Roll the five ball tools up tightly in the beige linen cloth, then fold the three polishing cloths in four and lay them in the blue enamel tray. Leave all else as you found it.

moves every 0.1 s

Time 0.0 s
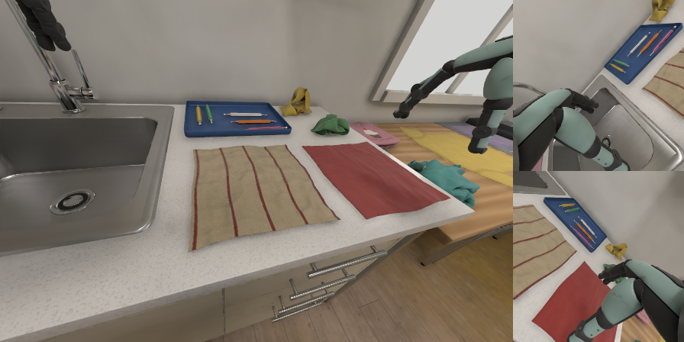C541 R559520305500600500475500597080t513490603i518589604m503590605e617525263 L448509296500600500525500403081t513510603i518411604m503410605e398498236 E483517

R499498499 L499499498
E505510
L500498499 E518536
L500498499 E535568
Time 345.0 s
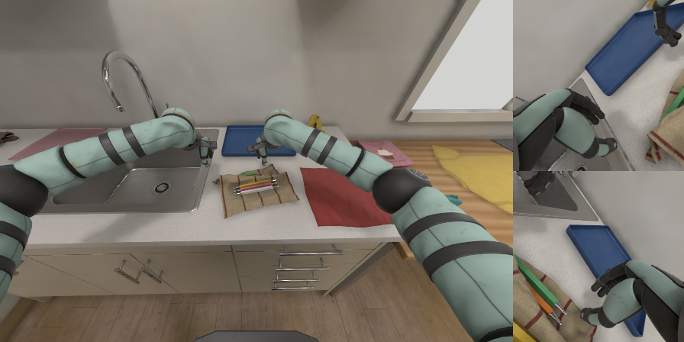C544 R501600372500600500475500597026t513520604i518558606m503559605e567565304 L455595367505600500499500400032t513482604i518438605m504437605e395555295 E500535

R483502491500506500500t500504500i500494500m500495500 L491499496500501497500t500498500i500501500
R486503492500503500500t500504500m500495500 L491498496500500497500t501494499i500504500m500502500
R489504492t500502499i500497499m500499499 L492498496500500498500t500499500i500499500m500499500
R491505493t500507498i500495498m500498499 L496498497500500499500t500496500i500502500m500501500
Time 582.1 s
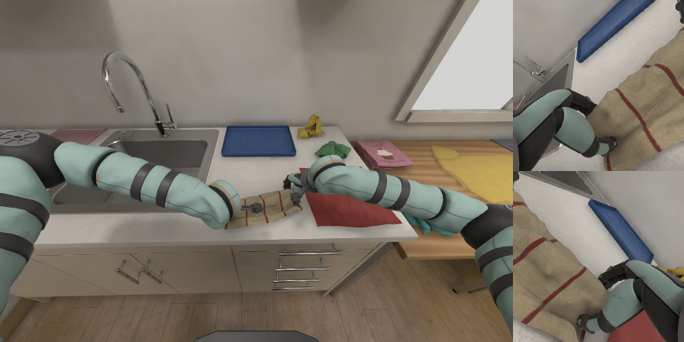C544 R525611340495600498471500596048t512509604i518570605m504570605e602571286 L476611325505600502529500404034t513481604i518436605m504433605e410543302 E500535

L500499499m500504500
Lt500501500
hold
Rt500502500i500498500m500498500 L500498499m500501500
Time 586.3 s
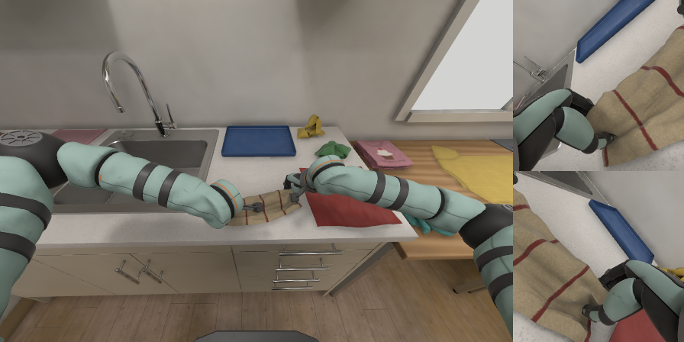C544 R525612340495600498471500596017t513526604i518555604m504557605e601571286 L477612325505600502529500404017t513474604i518445605m504445605e411543303 E500535

Rt501510497i500493499m500496499 Lt500503501
Rt500504499i500497500
Rt500504499i499497499m500498500 Li500499500
Rt500505499i499495499m500497500 Lt500494499i500503500m500502500
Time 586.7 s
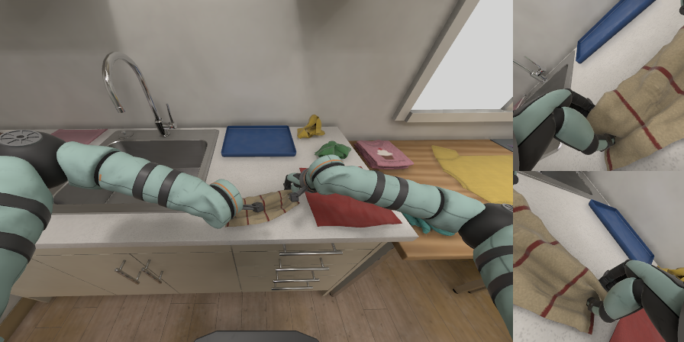C544 R524612340495600498471500596004t514534601i518550604m504553604e601571286 L477611325505600502529500404021t513477605i518444605m504444605e411543303 E500535

R499499499i500496499 Lt501487496i500508498m500504499
Rt500503500 Lt501484495i500510497m500506498
Rt501506498i500494498m500497499 Lt501488496i500508498
Rt501507497i500493498 L500499500
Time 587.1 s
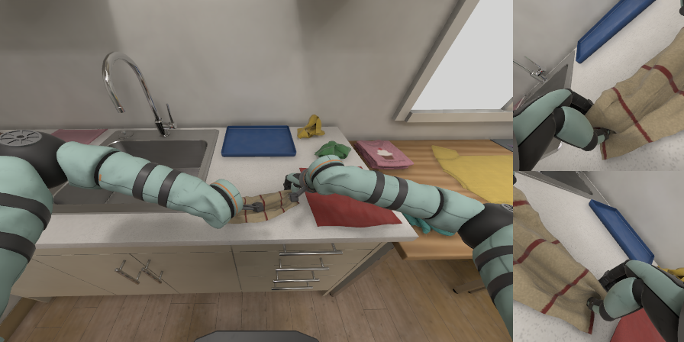C544 R524612340495600498471500596003t513535602i518549604m504551604e601571287 L477611325505600502529500404003t513465601i518451603m504448604e411543303 E500535

Rt501508497m500497499 Li499505499m500502500
R499498499 Lt501494498m500502500
Rm500497499 Li500506498m500503500
R499499499t501508497i499493497 Lt501493498
L501499499i500507498m500503500
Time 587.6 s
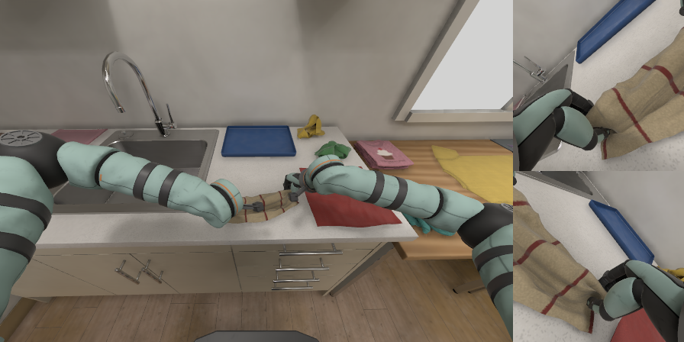C544 R524612340495600498471500596002t514535602i518549604m504550604e601571287 L477612326505600502529500404001t513465602i518452604m504451604e411543303 E500535

R499499499 Lt501492497m500503499
Li499507498
Lt501491497i499508497m500503499
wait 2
Lt501490496
Lm500503499
R499497499 L499497500
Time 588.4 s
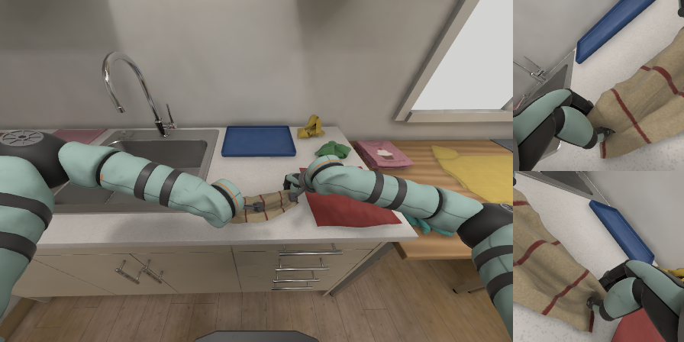C544 R524612340495600498471500596002t514535602i518549604m504550604e601571287 L477612326505600502529500404000t513465602i517452604m503453604e411543303 E500535

R499495499 L499495500
R500494500 L499494499
R500493500 L499494499
R500493500 L499494499
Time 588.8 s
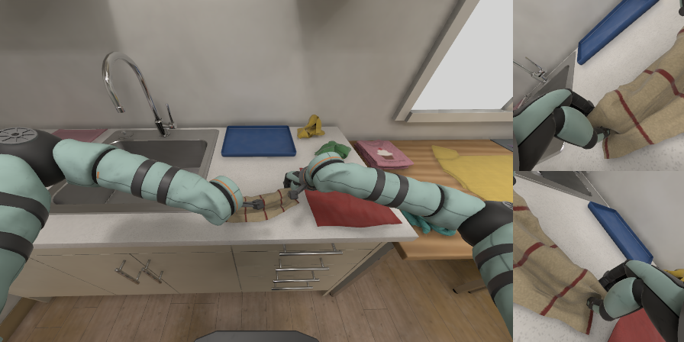C544 R524609340495600498471500596002t514535602i518549604m504550604e601570287 L477610326505600502529500404000t513465602i517452604m503453604e410542302 E500535

R500493500 L499493499
R500494500 L499493500
R500494500 L499494500
R500493500 L499494500
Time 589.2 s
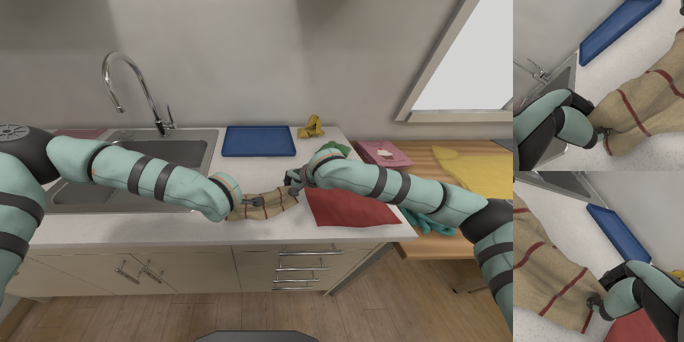C544 R524608341495600498471500596002t514535602i518549604m504550604e601569288 L476608326505600502529500404000t513465602i517452604m503453604e410541302 E500535

R500493500 L499493499
R499493499 L499493499
R499493499 L499494499
R500495500 L500495499
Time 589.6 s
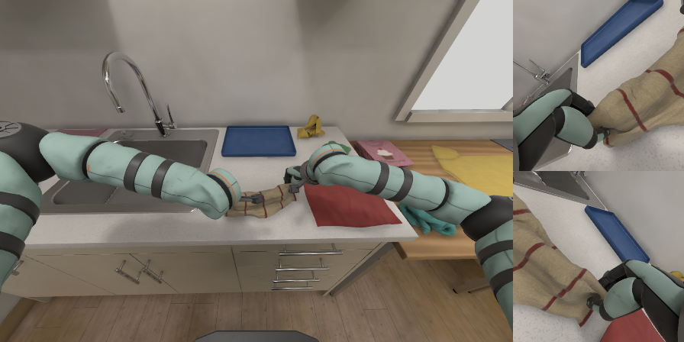C544 R524605341495600498471500596002t514535602i518549604m504550604e601567288 L476605327505600502529500404000t513465602i517452604m503453604e409539302 E500535

hold
hold
hold
R500497499 L499497500
R500494500 L498495500
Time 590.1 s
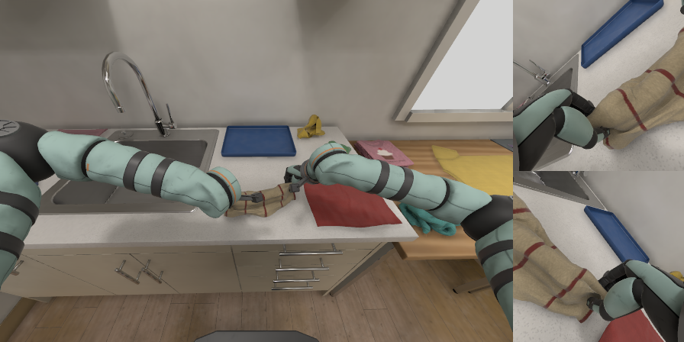C544 R524605341495600498471500596002t514535602i518549604m504550604e601567288 L476605327505600502529500404000t513465602i517452604m503453604e409539301 E500535

R499493501 L499493500
R499494501 L499493500
R499494500 L498494501
R500494500 L498495501
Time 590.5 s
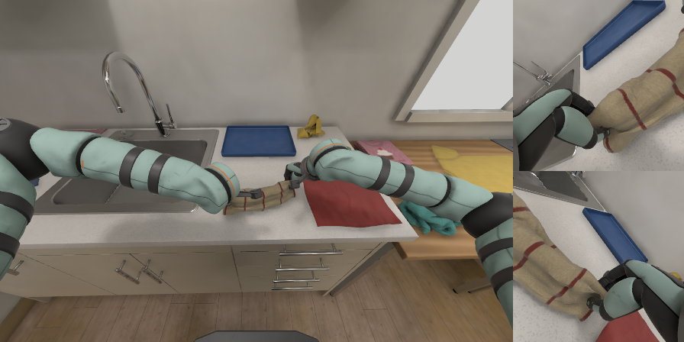C544 R524603342495600498471500596002t514535602i518549604m504550604e600566289 L475602328505600502529500404000t513465602i517452604m503453604e409537301 E500535

R500494501 L499494500
R499494501 L499494500
R499494500 L499494500
R500494500 L499494500
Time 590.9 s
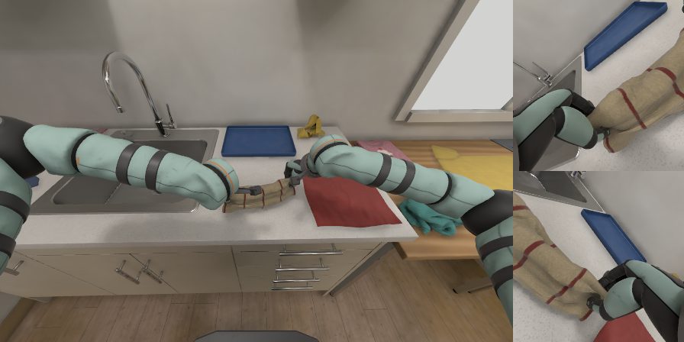C544 R524601343495600498471500596002t514535602i518549604m504550604e600565289 L475600328505600502529500404000t513465602i517452604m503453604e408536300 E500535

R500495500 L499496500
hold
hold
R499497502502500500500 L499497502501500501500
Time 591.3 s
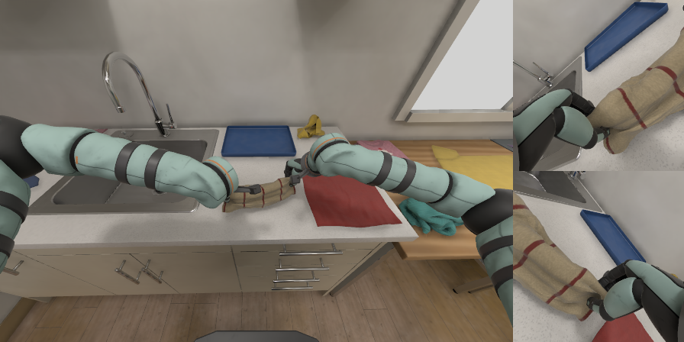C544 R524600343495600498471500596002t514535602i518549604m504550604e600564289 L475600329505600502529500404000t513465602i517452604m503453604e408536300 E500535

R497496505503500501500 L498496504502500501500
R497497506503500501500 L497497505503500501500
R498497506503500501500 L497497506503500501500
R497496506503500501500 L497496506503500501500
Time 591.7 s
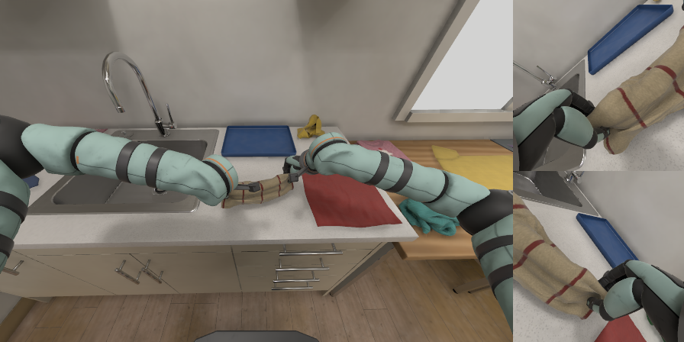C544 R523599347494600503471495596002t514535602i518549604m504550604e599565290 L474599332503600506529504404000t513465602i517452604m503453604e408536300 E500535

R497496505503500501500 L497496506503500501500
R497496505503500501500 L497497506503500500500
R497497506503500501500 L497497506503500500500
R497497506503502501500 L496497509504502501500
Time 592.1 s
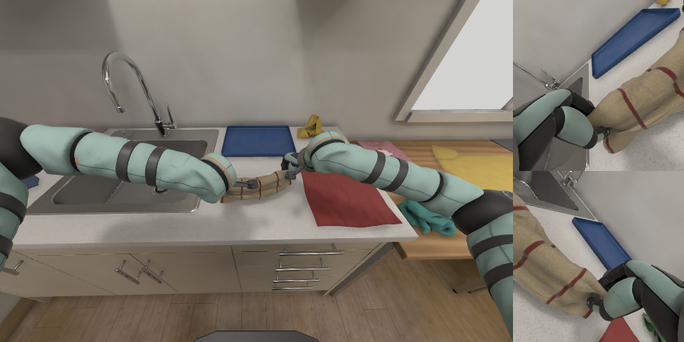C544 R522598350492599507472491595002t514535602i518549604m504550604e598566290 L473598335503599510529509405000t513465602i517452604m503453604e407536300 E500535

R497498506504504501500 L495498512504504501500
R496499506505504500500 L494499513504504501500
R496499505505504500500 L494498513505504501500
R496498505504504501500 L495498513505505500500
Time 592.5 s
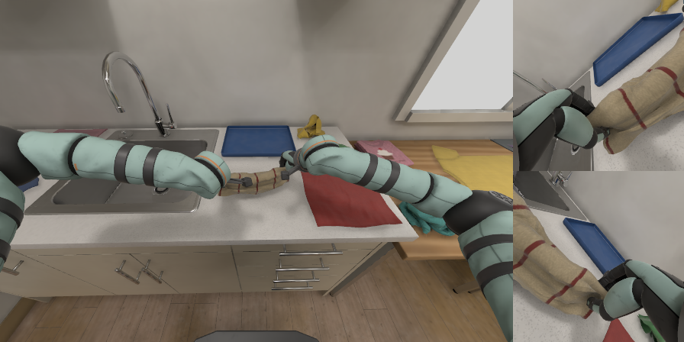C544 R520598353492599514477485596002t514535602i518549604m504550604e596568291 L471598341502599516523515404000t513465602i517452604m503453604e404539299 E500535

R496498506504504501500 L495498514504505500500
R496498506505504501500 L495499514504504500500
R497498506505505501500 L495499513505504501500
R497499506504505500500 L495498513505504501500
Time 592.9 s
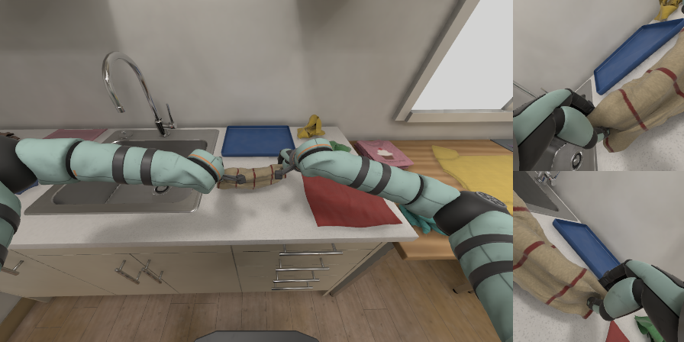C544 R519598357492597521485478596002t513535602i518549604m504550604e593570293 L468598349502597523515522404000t513464602i517452604m503453604e401541298 E500535

R496499505504504500500m500497499 L495498513505504500500
R496498505505504501500 L495498513505505500500
R497498506505504501500 L495499513504505501500
R497499506504505500500 L495499513504504501500
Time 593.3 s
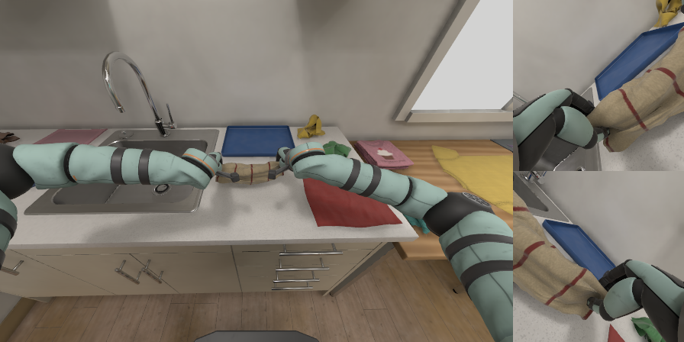C544 R517598360493596528491472595001t513535602i518549604m504550604e590572294 L466598356503596528508528404000t513464602i517452604m503453604e398544297 E500535

R497499506504505500500i500492498 L495498514505504500500
R496498505505504501500 L495498514505504500500
R496498505505504501500t501509497 L494499513505504501500
R496499506505504501500i499492497m500497499 L495498513505505501500
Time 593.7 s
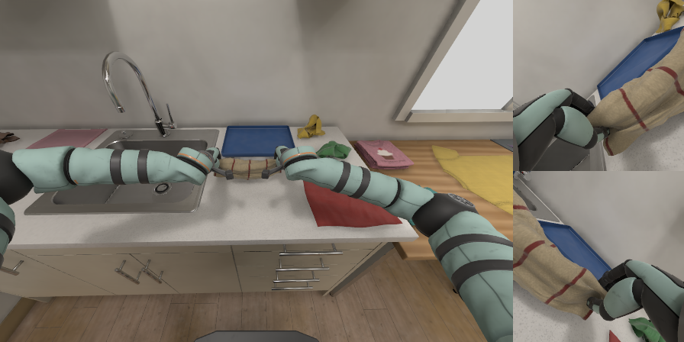C544 R515598364494594535498465594001t514535602i518549605m504550604e587574295 L464598363504594535502535406000t513464602i517452604m503453604e396546296 E500535

R497498506504504501500m500496499 L496498512504504500500
L497499507502502500500
R500498500501501500500i499491497 L499499501501501500500
Rt501510497
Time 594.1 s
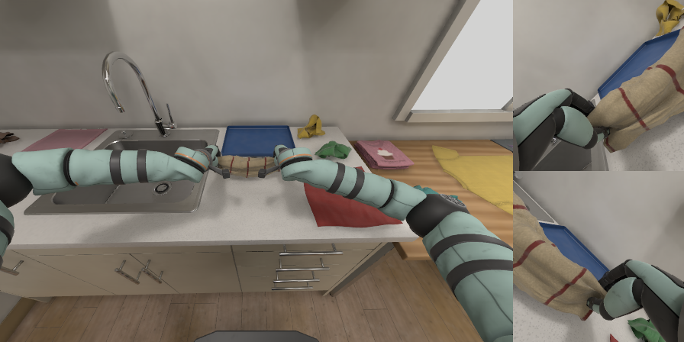C544 R515598365495593537501463593001t513535602i518549605m503549604e585575295 L463599366506593537499537407000t513464602i517452604m503453604e396547295 E500535

Rt501510496
Rt501511496 L500498499
Ri500490496m500495498
hold
R501498499
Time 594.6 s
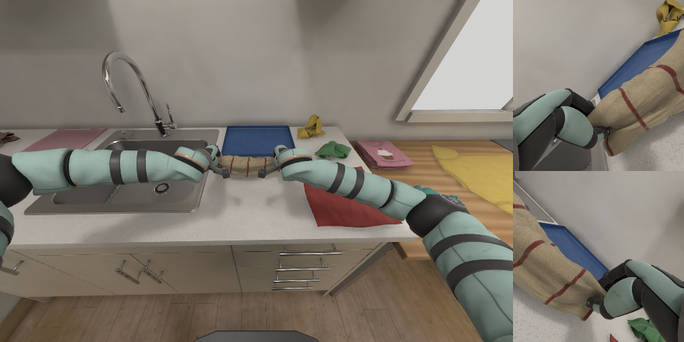C544 R515598365495593537501463593001t513535603i518549605m503549605e585575295 L463599366506593537499537407000t513464602i517452604m503453604e395547295 E500535

hold
hold
R501501498501500500500 L500500498501500500500
R501503498 L500502498
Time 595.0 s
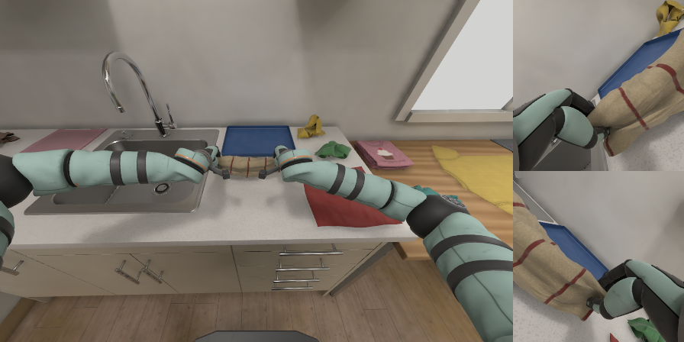C544 R515599365495592538501462592001t513535603i518549605m503549605e585576295 L463599366506592538499538408000t513464602i517452604m503453604e395547295 E500535

R500503498501500500500 L500503498501500500500e503502502
R500504498502500500500 L500504499502500500500e503502502
R500504498502500500500 L501504498502500500500
R500503498 L501503498502500500500
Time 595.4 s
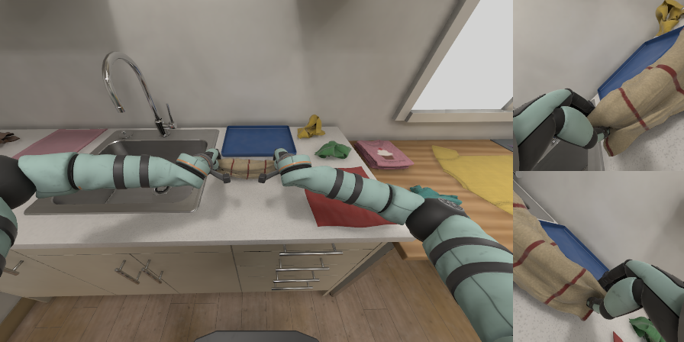C544 R515601365495592540501460592001t513535603i518549605m503549605e585577294 L463601365506592540499540408000t513464602i517452604m503453604e396548295 E500535

R500502496501500500500 L500502496
R501502494 L500502494
R501502494501500500500 L500501494
R500501494 L500501494501500500500
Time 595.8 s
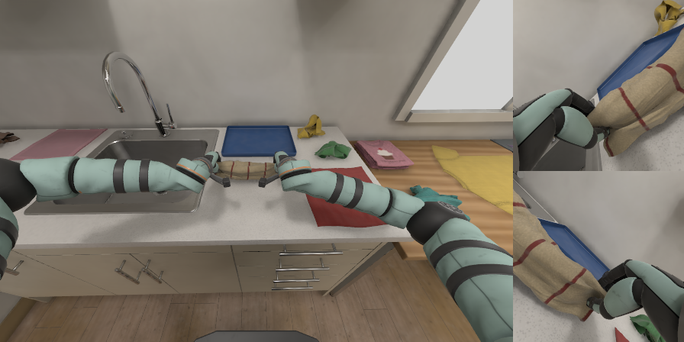C544 R515603363495591541501459591001t513535603i518549605m503549605e586579294 L463603364506591541499541409000t513464602i517452604m503453604e395550295 E500535

R500501494 L500502494
R500502494501500500500 L500502494
R501502494 L500501494
R501501494 L501501494501500500500
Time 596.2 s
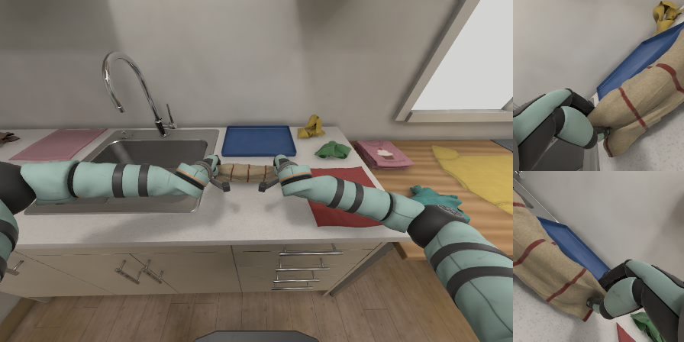C544 R515604361495591542501458591001t513535603i518549605m503549605e586581293 L463604362506591542499542409000t513464602i517452604m503453604e394551295 E500535

R500500494 L501500494
R500500494 L500500494
R500500494 L500500494
R501500494 L500500494
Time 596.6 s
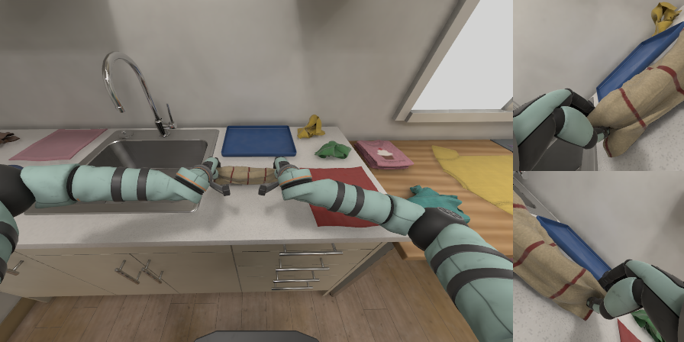C544 R515605359495591542501458591001t513535603i518549605m503549605e587582292 L463605359506590542499542409000t513464602i517452604m503453604e394552294 E500535

R501500494 L500500494
R500500494e501499500 L500500494
R500500493 L500500494
R500499493 L500500493
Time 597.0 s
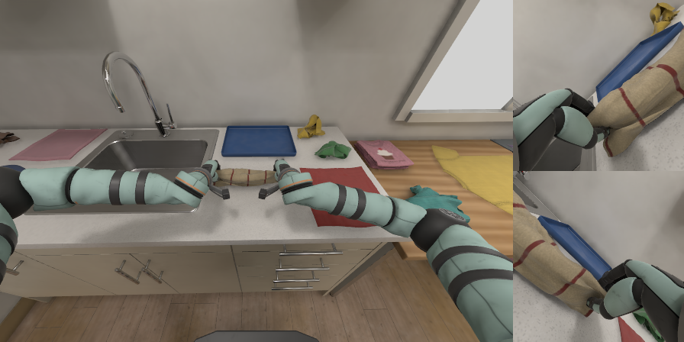C544 R515606357495591542501458591001t513535603i518549605m503549605e588582291 L463606357506590542499542409000t513464602i517452604m503453604e393553294 E500535

R500500494 L500500493
R500500494 L500500494
R500500494 L500500494
R501500494 L501499494
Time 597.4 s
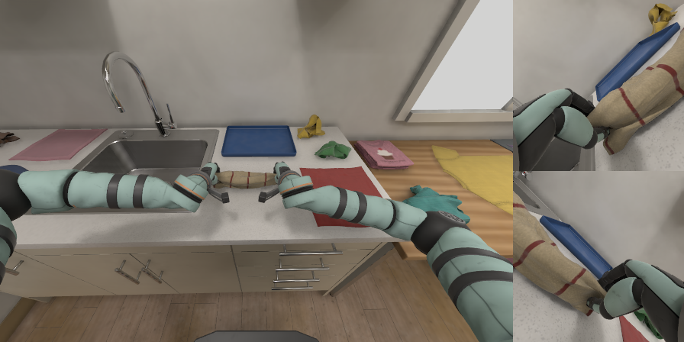C544 R515607354495591542501458591001t513535603i518549605m503549605e588583291 L463607355506590542499542409000t513464602i517452604m503453604e392554293 E500535

L501499496
hold
R500498499
hold
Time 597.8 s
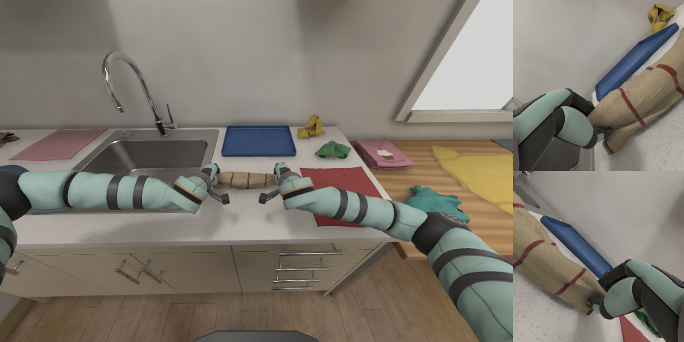C544 R515607354495591542501458591001t513535603i518549605m503549605e588584290 L463607354506590542499542409000t513464602i517452604m503453604e392554293 E500535

hold
R500499496 L500499496
R500500494501500500500 L500500494
R500500493 L500500493
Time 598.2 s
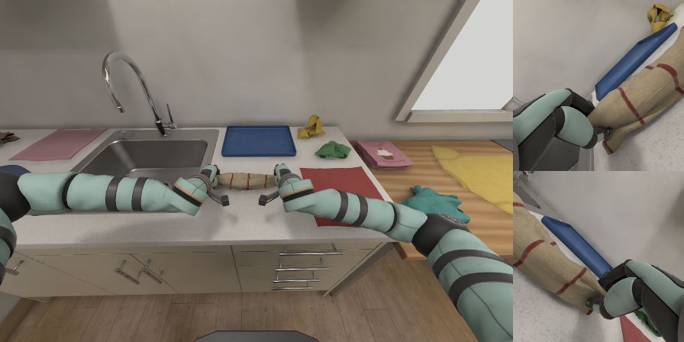C544 R515607353495590543501457590001t513535603i518549605m503549605e588584290 L463607353506590542499542409000t513464602i517452604m503453604e392554293 E500535

R500501493 L500500493501500500500
R501501493501500500500 L500500494
R501500493 L501500494e501500501
R500500493 L501501493e501500501
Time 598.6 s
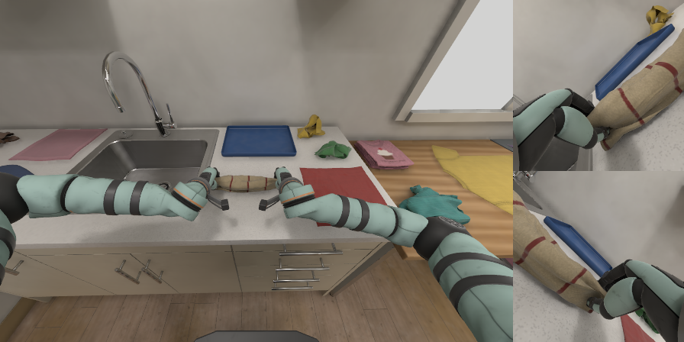C544 R515608350495590544501456590001t513535603i518549605m503549605e589586289 L463608351506590543499543410000t513464602i517452604m503453604e392555293 E500535

R500501494 L500501493501500500500e501502500
R500500493 L500500493
R500500493 L500500493
R500500493 L500499493
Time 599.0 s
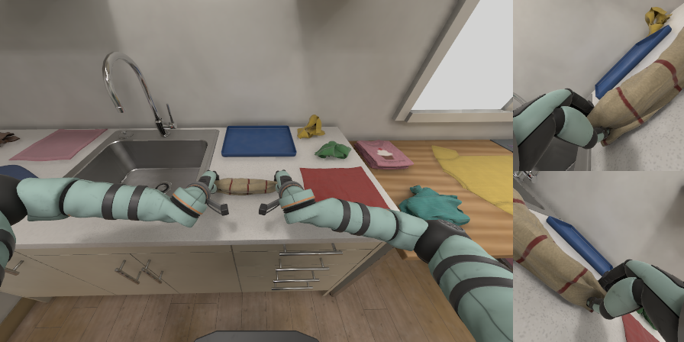C544 R515609348495590543501457590001t513535603i518549605m503549605e589587288 L463609348506590544499544410000t513464602i517452604m503453604e391556292 E500535

R500499494 L500499493
R501499494 L500500494
R501499493 L500499494
R500499493e501499500 L501499493
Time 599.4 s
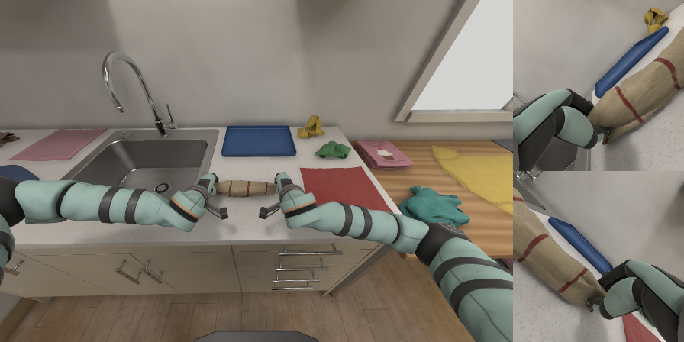C544 R515609345495590543501456590001t513535603i518549605m503549605e590588287 L463609346506590544499544410000t513464602i517452604m503453604e391556292 E500535

R500500493 L501500493
R500500493 L500500493
R500500494 L500499493
R500499494 L500499494
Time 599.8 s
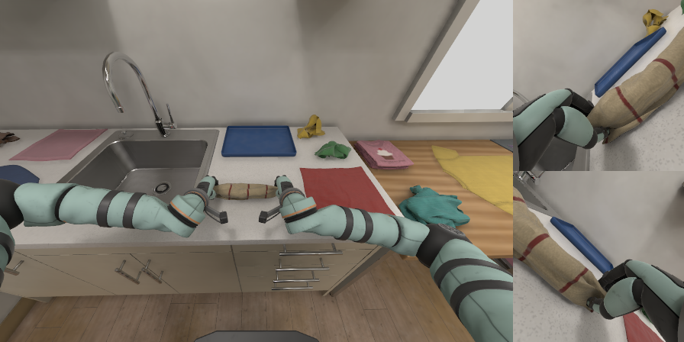C544 R515610343495590543501457590001t513535603i518549605m503549605e590589287 L463610343506590544499544410000t513464602i517452604m503453604e390557291 E500535

R500499494 L500500494
R501499496
L500498498
hold
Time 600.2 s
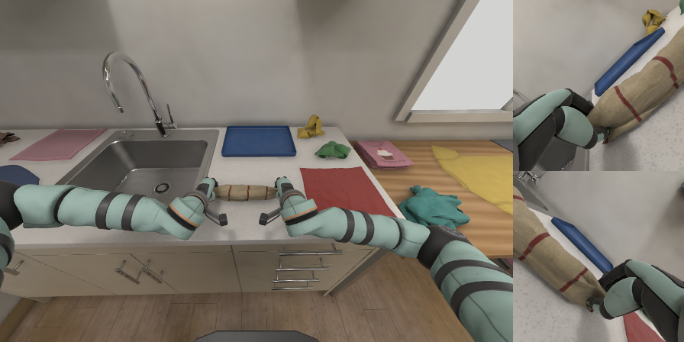C544 R515610342495590543501457590001t513535603i518549605m503549605e590590286 L463610342506590544499544410000t513464602i517452604m503453604e390558291 E500535

hold
R500499498499500500500t501509497i499491497m501496499 L501499499498500500500t501491497
R499499498497500500500t501508497i499492497m500497499 L501499499496500500500t501492498i500507498m500501500
R499498499496500500500t500504498i499495498m500498499 L501498499496500500500t500496499i500505499m501500500
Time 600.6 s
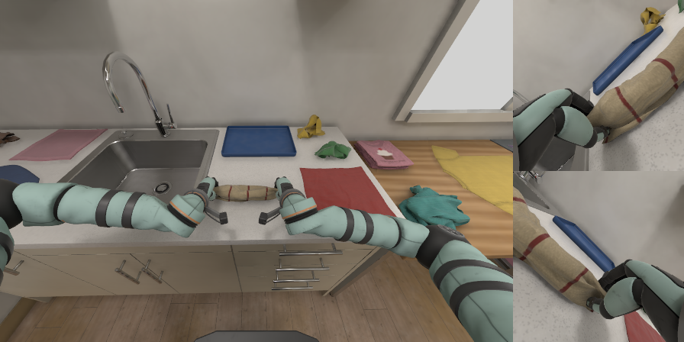C544 R515610341495591541501459591001t513535603i518549605m503549605e590590286 L463610342506591540499540409000t513464603i517451605m503453604e390557291 E500535

R500498499495500500500t500497500i499499499m500501499 L501498499496500500500t500504501i501500500m500497501
R500498499495500500500t499490501i500506500m500506500 L500498499495500500500t499511502i500494501m500493501
R500498500496500500500t499492502i500504501m500504501 L500498499495500500500t499508502i500497501m500496501
R501498500496500500500t500489502i500509501m500508501 L500498500496500500500t500511501i500492500m500493500
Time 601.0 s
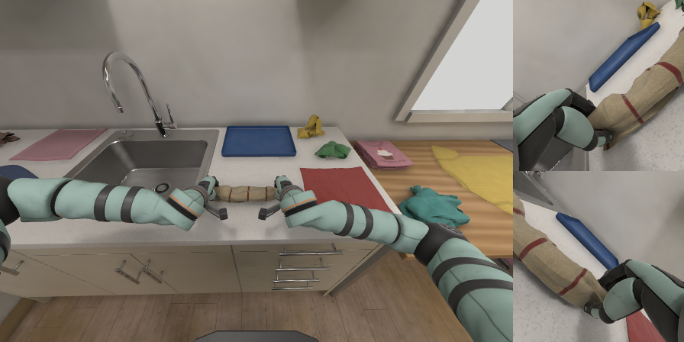C544 R515610341495594535501465594012t513528604i518552605m503553605e589589287 L463610342506594534499534406011t512472604i518448606m504448605e390555292 E500535

R501498500495500500500t500495500i500503500m500503500 L500498500496500500500t500503500i500499500m500499500
R500498500495500500500t500492500i500507500m500507500 L500498499496500500500t500507500i500494500m500494500e502492502
R500498499496500500500t500499500i500501500m500501500e499494504 L500498499495500500500t500501500i500499500m500499500
R501497499496500500500t500495500i500505500m500505500 L501497500495500500500t500507500i500494500m500493500
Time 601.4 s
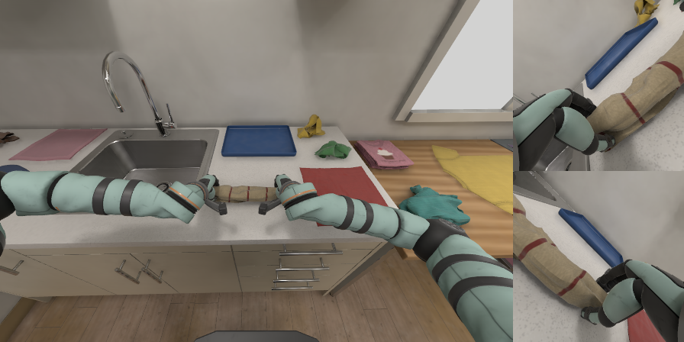C544 R515610341495596527501473596025t513520605i518558606m503559605e589587288 L463610342506596527499527404022t512478605i518443606m504443605e391552292 E500535

R501497500496500500500t500499500i500501500m500501500 L501497500496500500500t500501500i500499500m500499500
R500498500496500500500t500493500i500507500m500507500 L500498499496500500500t500506500i500494500m500494500
R500498499495500500500t500498500i500502500m500501500 L500498499495500500500t500501500i500499500m500499500
R500498499495500500500t500494500i500506500m500506500 L500498500495500500500t500506500i500494500m500494500
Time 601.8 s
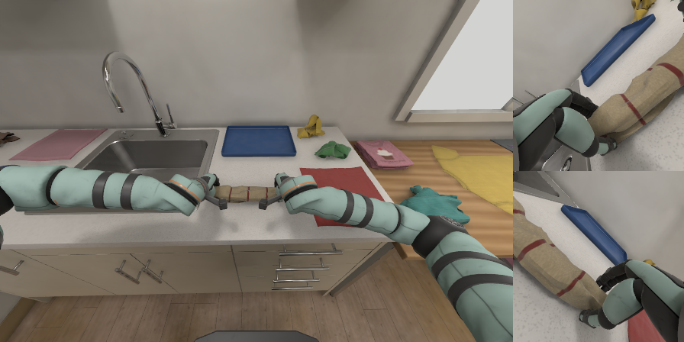C544 R515610341495598521501479598035t512516605i518563606m503563605e588585290 L463610342506598521499521402031t512482605i518439606m503439605e391549292 E500535

R501497500496500500500t500498500i500501500m500501500 L500497500496500500500t500502500i500499500m500499500
R502495500496500500500t500493500i500506500m500506500 L499495500496500500500t500507500i500494500m500494500
R503493499496500500500t500498500i500501500m500501500 L498493499496500500500t500501500i500499500m500499500
R503491499497500500500t500494500i500506500m500506500 L497491499497500500500t500506500i500494500m500494500
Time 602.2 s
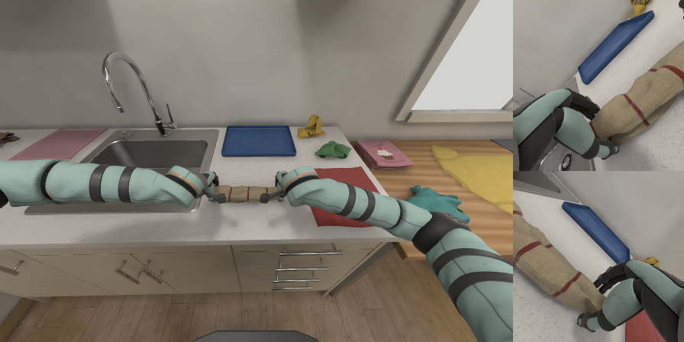C544 R516608341495599514501486599043t512511605i518567606m503567605e588583290 L462608342505599514499514401040t512487605i518434606m503434605e391547292 E500535

R503491500497500500500t500498500i500502500m500502500 L497491500497500500500t500501500i500499500m500499500
R503492500496500500500t500493500i500507500m500507500 L497492500496500500500t501507500i500494500m500494500
R503492500496500500500t501493500i500507500m500507500 L497492499496500500500t501509500i500491500m500491500
R505490499496500501500 L496490499496500499500
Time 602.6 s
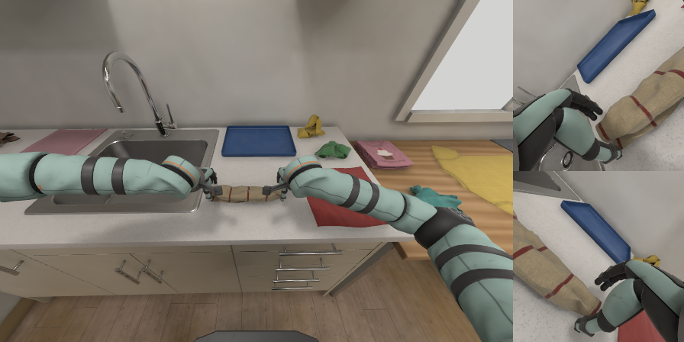C544 R517605342495600508501492600058t513504605i518575606m503575605e589581292 L461605342506599508499508400056t513495605i518426606m503426606e390544291 E500535

R507488499496500502500 L494488500496500498500
R507487500497500502500 L493487500497500498500
R507487500497500502500t500499500 L493487499497500498500
R507487499496500502500 L493487499496500498500
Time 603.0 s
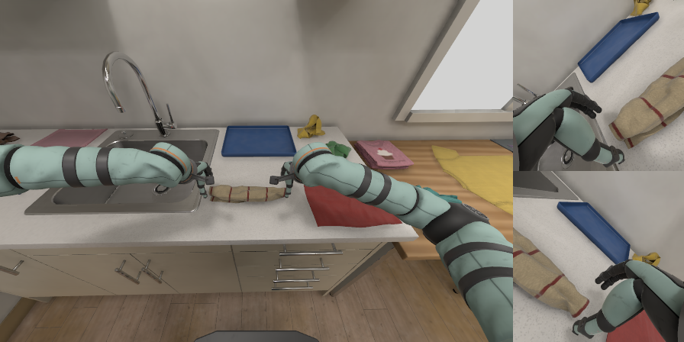C544 R520600342491600503501497600062t513502605i518576606m503576605e591577292 L458600342509600503499503400062t513498605i518424606m503423605e387540288 E500535

R507488499496500502500 L494488500496500498500
R504493499 L496493499
R502496500 L499497499
hold
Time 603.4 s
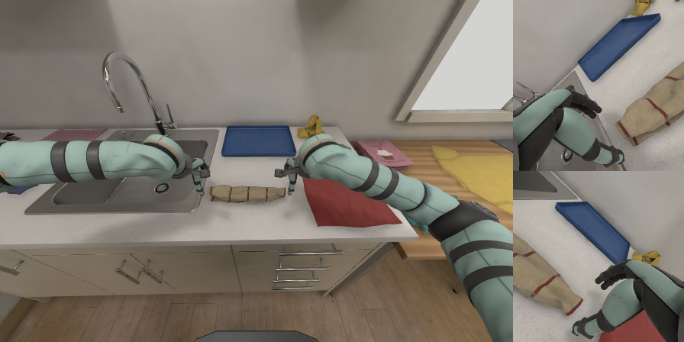C544 R522597342490600500501500600062t513502605i518576606m503577605e593575291 L456598342510599500499500400062t513498605i518423606m503423605e386539286 E500535

hold
R495499499498498501500t500498500i500502500m500502500 L506498499499502499500t500502500i500498500m500498500
R490498499497497502500t500496500i500504500m500504500 L512497499497503498500t500504500i500496500m500496500
R488498499497497502500t500497500 L514498500496503499500
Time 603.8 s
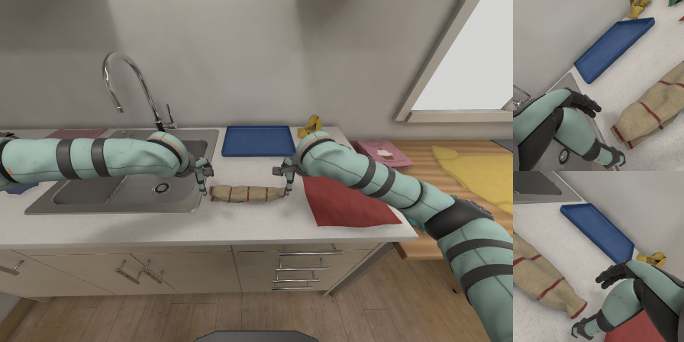C544 R519597342488599497498503600068t513499605i518579606m503579605e591575292 L460597342512599496496497400067t513501605i518421606m503421605e387539288 E500535

R488499499496496501500t500497500i500503500m500504500 L514498500496504499500t500504500i500497500m500497500
R489499499496496501500t500498500i500503500 L514498500496504498500i500497500m500497500
R488498499497497502500t500497500i500504500m500504500 L514498499496504498500t500504500i500496500m500496500
R488498499496497502500t500497500 L514499499497504499500
